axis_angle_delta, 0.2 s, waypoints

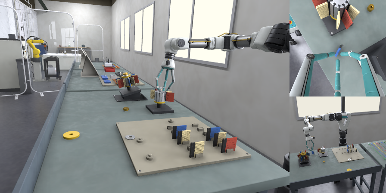R 452 -571 904, 19 16 -97, 62 -79 -1, 23, tips 0 -18 200, 15 9 199, -15 9 199. Base. Camera 809 557 1179, -20 -95 -25, -98 20 4

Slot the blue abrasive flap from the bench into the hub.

position: 0.8 0.6 0.6; rotation: -0.63 0.78 -0.02 10.3; thumb: 0.0 -0.1 0.0; index: 0.0 0.0 0.0; middle: 0.0 0.0 0.0
base: 0.0 0.0 0.0
